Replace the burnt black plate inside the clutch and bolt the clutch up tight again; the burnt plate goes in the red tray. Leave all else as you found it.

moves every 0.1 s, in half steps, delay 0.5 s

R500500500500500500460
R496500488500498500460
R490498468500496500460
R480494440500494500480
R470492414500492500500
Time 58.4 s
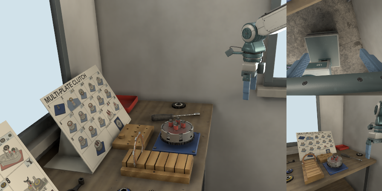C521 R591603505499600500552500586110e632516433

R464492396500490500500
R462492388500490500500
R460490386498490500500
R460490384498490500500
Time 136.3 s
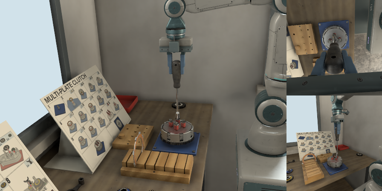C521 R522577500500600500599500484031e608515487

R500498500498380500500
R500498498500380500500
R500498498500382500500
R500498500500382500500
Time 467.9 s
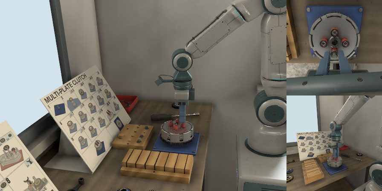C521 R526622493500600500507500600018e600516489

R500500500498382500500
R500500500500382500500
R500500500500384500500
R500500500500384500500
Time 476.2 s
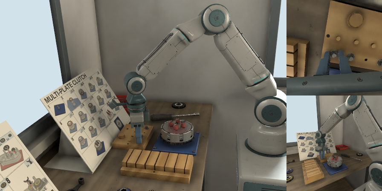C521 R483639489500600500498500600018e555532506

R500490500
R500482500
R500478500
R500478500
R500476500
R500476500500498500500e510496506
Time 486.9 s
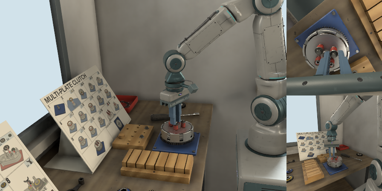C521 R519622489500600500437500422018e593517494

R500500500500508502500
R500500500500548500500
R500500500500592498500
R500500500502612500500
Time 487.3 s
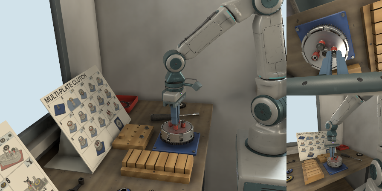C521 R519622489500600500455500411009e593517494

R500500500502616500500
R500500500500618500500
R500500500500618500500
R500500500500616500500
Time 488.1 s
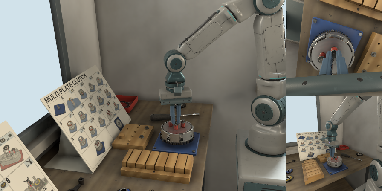C521 R519622489500600500400500502009e594516493

R498500500500616500500
R498500500500618500500
R498500500500618500500
R500500500500616500500
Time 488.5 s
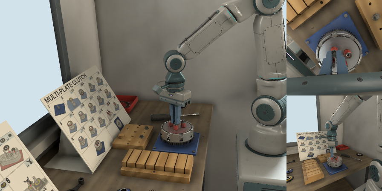C521 R519622489500600500437500578009e593516492

R500500500500616500500
R500500500500618500500
R500500500500618498500
R500500500500616498500
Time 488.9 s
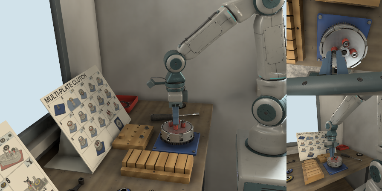C521 R519622489500600500519500598009e593516492

R500500500500616500500
R500500500502618500500
R500500500502618500500
R500500500500616500500
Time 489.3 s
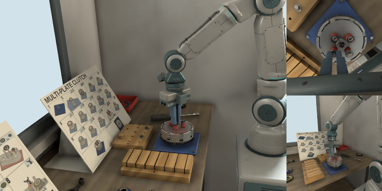C521 R519622489500600500587500549009e593516491

R500500500500608500500
R500500500500568500500
R500500500500526500500
hold
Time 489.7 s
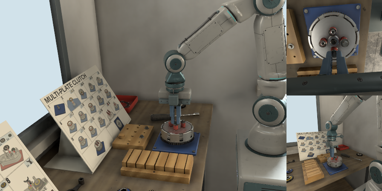C521 R519622489500600500593500464009e593516491

hold
R500500500500500500510
R500500500500500500509
hold
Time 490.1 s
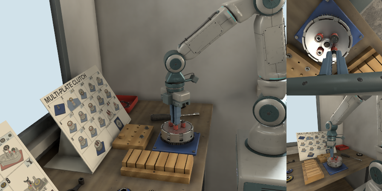C521 R519622489500600500555500416009e593516491

hold
R500500500500492500500
R500500500500452500500
R500500500500408500500
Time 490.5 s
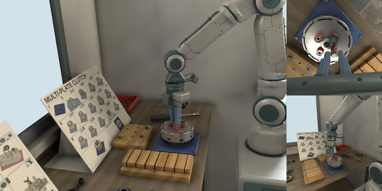C521 R519622489500600500554500416019e593516491

R500500500500386500500
R500500500500382500500
R500500502500384500500
R500500502498384500500
R500500500498382500500
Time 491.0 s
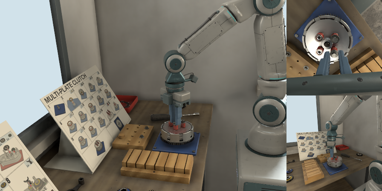C521 R519622489500600500566500425018e593516491

R500500500500382500500
R500500500500384500500
R500500500500384500500
R500498500500382500500
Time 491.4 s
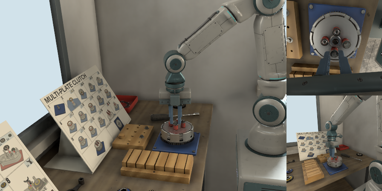C521 R519622489500600500600500501018e593516491

R502498500500382500500
R500500500500384500500
R500500500500384500500
R500500500500384500500
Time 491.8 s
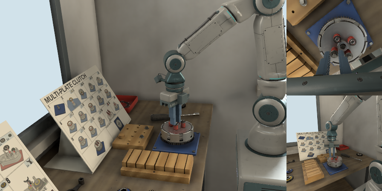C521 R519622489500600500564500577018e593516491

R500500500500382500500
R500500500500382500500
R500500500500384500500
R500500500500384500500
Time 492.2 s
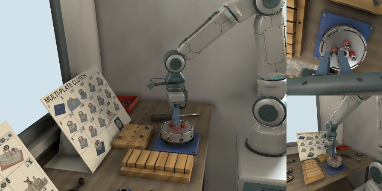C521 R519622489500600500482500598018e593516491

R500500502498382500500
R500500502498382500500
R500500500500384500500
R500500498500384500500
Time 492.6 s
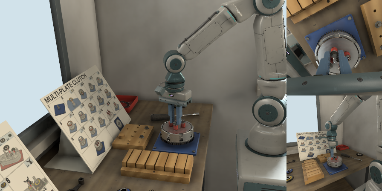C521 R519622489500600500413500549018e593516491

R500500500500390500500
R500498500500432502500
R500498500500476500482
R500500500500496500500
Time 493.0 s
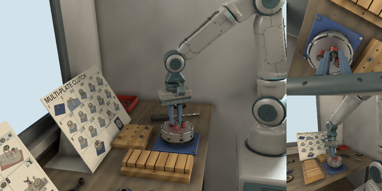C521 R519622489500600500406500465018e593516492

hold
hold
R500502500500508500500
R500502500500548500500
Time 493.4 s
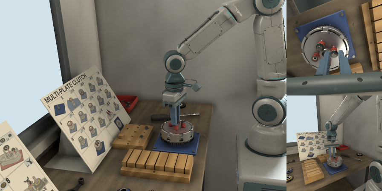C521 R519622489500600500453500412018e593516492

R500502500500594500500
R500502500500614500500
R500502500500618500500
R500502500500618500500
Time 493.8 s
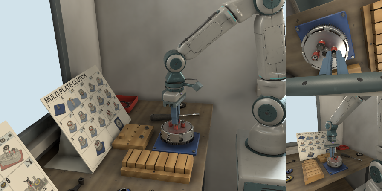C521 R519621489500600500455500411009e593516492

R500502500500618498500
R500502500500618498500
R500502500500618500500
R500502500500618500500
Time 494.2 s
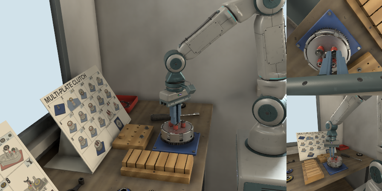C521 R519621489499600500414500449009e594516491

R500502500500618500500
R500502500500618498500
R500502500500618498500
R500502500500616500500
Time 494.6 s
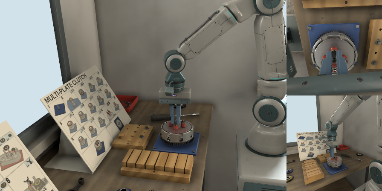C521 R519621489500600500405500533009e593516491

R500502500502616500500
R500502500502618500500
R500502500500618500500
R500502500500616500500
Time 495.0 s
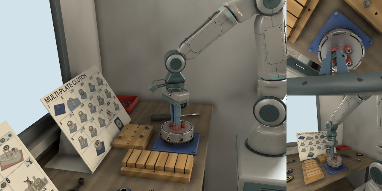C521 R519621489500600500465500594009e593516491

R500502500500616500500
R500502500500618500500
R500502500500618500500
R500502500500616500500
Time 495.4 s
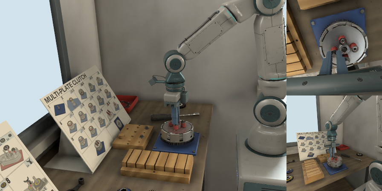C521 R519621489500600500549500587009e593516491

R500502500500616500500
R500502500500618500500
R500502500500610500500
R500502500500568500500
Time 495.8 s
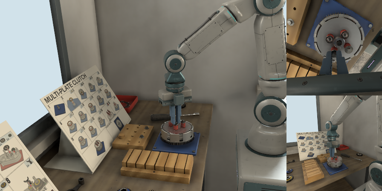C521 R519622489500600500600500507009e593516491

R500502500500524500500
hold
hold
R500502500500500498510
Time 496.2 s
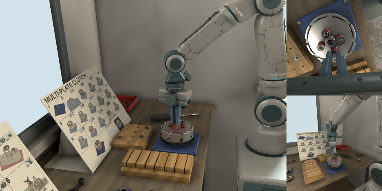C521 R519622489500600500577500436009e593516490

R500502500500500498509
R500502500500498500500
hold
R500498500500492500500
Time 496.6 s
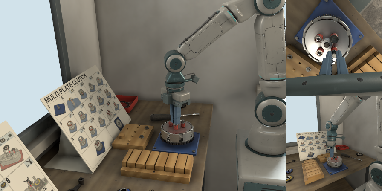C521 R519622489499600500554500416009e593516490

R500500500500452500500
R500500500500408500500
R500500500500386500500
R500500500498384500500
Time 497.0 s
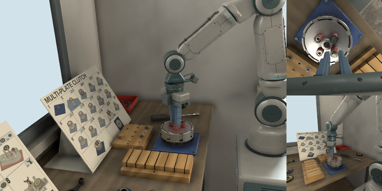C521 R519622489500600500554500416018e593516490

R500500500498384500500
R500500502500382500500
R500500500500382500500
R500500500500384500500
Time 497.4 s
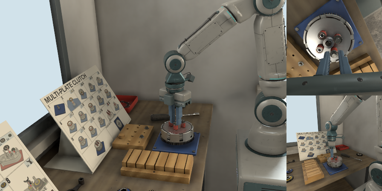C521 R519622489500600500586500449018e593516490

R500500500500384500500
R500500500500382500500
R500500500498382500500
R500500500498384498500
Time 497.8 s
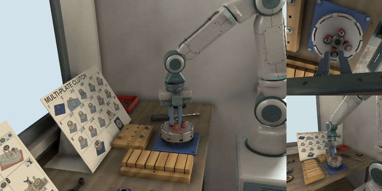C521 R519622489500600500597500523018e593516491

R500500500500384500500
R500500500500384500500
R502498500500382500500
R500500502500382500500
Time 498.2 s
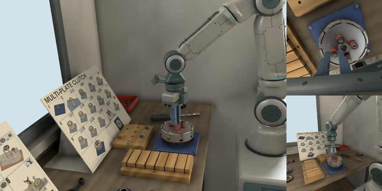C521 R519622489500600500545500589018e593516491

R500500500500384500500
R500500500500384500500
R500500500498382500500
R500500500498382500500
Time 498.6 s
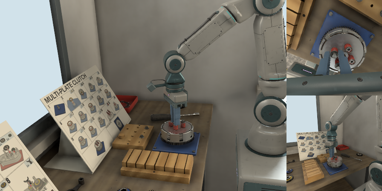C521 R519622489500600500461500592018e593516491

R500500500500384500500
R500500500500384500500
R500500500500384500500
R500500500498390500500
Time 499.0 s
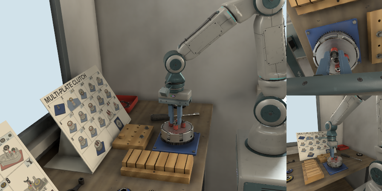C521 R519622489500600501404500529018e593516491

R500500500498430500500
R500500500500476500482
hold
hold
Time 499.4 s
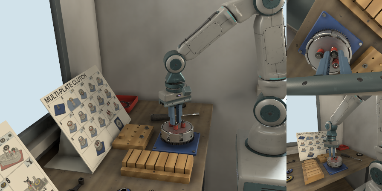C521 R519622489500600500416500446018e593516491

hold
R500498500500508500500
R500500500500548500500
R500500500500590500500
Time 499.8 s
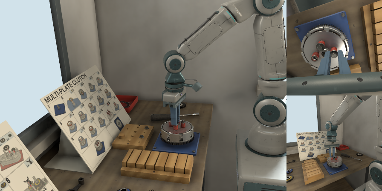C521 R519622489500600500455500411009e593516491

R500500500500610500500
R500500500502614500500
R500500500502614500500
R500500500500614500500
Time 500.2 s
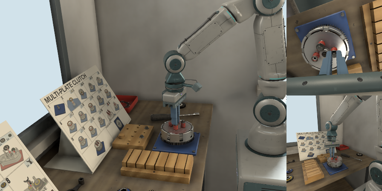C521 R519622489500600500449500414009e593516491

R500500500500616500500
R500500500500616500500
R500500500500614500500
R500500500502614500500
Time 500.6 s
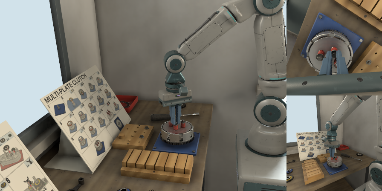C521 R519622489500600500402500478009e593516491

R500500500502614500500
R500500500500616500500
R500500500500616500500
R500500500500614500500
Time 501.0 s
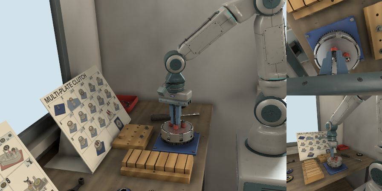C521 R519622489500600500420500559009e593516491

R500500500500614500500
R500500500500616500500
R500500500500616500500
R500500500500614500500
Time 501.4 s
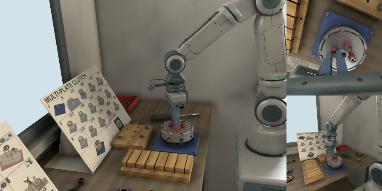C521 R519622489500600500503500600009e593516490

R500500500500614500500
R500500500500614500500
R500500500502614500500
R500500500502616500500
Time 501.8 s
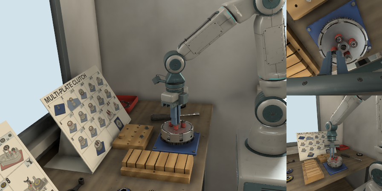C521 R519622489500600500570500571009e593516490

R500500500500616500500
R500500500500606500500
R500500500500566500500
R500500500500524500500
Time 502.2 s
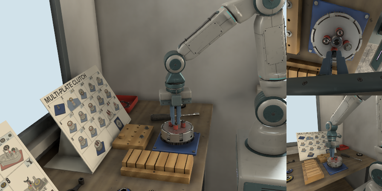C521 R519622489500600499600500494009e593516490

hold
hold
R500500500500500500510
R500500500500500500509
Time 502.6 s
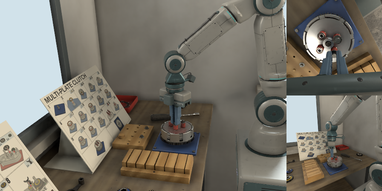C521 R519622489500600500566500425009e593516490

hold
hold
hold
hold
R498480502500484500500
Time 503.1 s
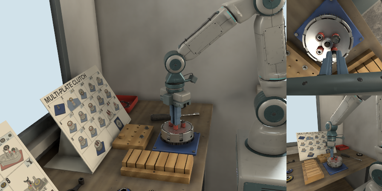C521 R519622489500600500562500422018e593516490

R494466506500462500500
R484472518500432500500
R470492532500408500500
R456512544500398500500e452508530
R450526552500394498500e440514540
R446532556498394500500
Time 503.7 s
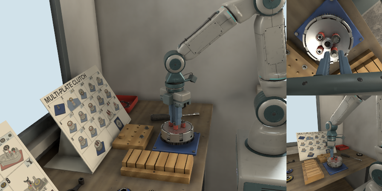C521 R519621489500600500566500425018e594516490

R446532554498394500500
R448530554500394500500
R448532554500392500500
R450534552500394502500
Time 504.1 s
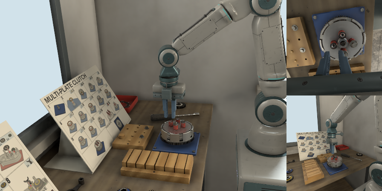C521 R513618495500600500597500477018e589517493

R456534546500400502500
R472532530500420500500
R486528512500444500500
R496516504500472502500
